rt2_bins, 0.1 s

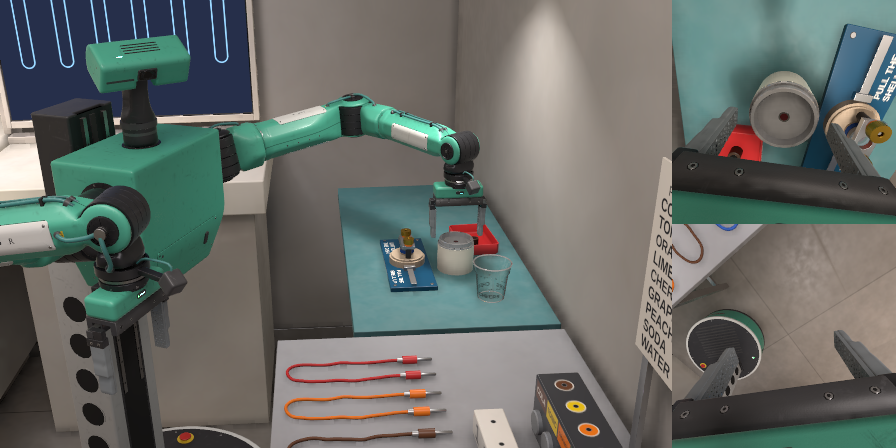R 424 -549 255, 0 0 -100, 0 -100 0, 110. L 640 396 98, 0 0 -100, -91 -42 0, 102. Base. Camera 1022 -1252 812, -36 85 -38, 92 38 -2

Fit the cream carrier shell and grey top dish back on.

0 128 128 128 128 128 128 0 128 128 119 128 128 128 18 128 128 128
